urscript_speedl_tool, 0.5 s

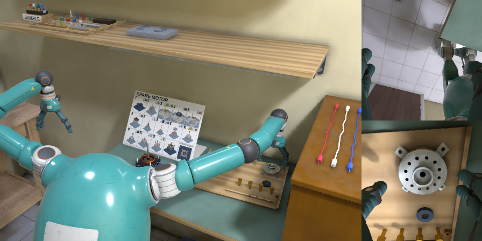R 425 899 1306, -1 100 -1, 92 1 -40, 96, tips 0 -57 146, 12 56 147, -12 56 147. L -565 720 1312, 0 100 0, 98 0 -22, 126, tips 0 75 145, 12 -74 147, -12 -74 147. Camera 1815, 0 46 89, 100 0 0

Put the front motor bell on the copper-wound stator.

speedl(in_tool([0.007, 0.005, 0.042, 0.00, 0.00, 0.00]), a=5) # right
rq_move(62) # right
set_thumb([0.000, 0.000, 0.000]) # right
set_index([0.000, 0.000, 0.000]) # right
set_middle([0.000, 0.000, 0.000]) # right
speedl(in_tool([0.000, 0.000, 0.000, 0.00, 0.00, 0.00]), a=5) # left
rq_move(0) # left
set_thumb([0.000, 0.000, 0.000]) # left
set_index([0.000, 0.000, 0.000]) # left
set_middle([0.000, 0.000, 0.000]) # left
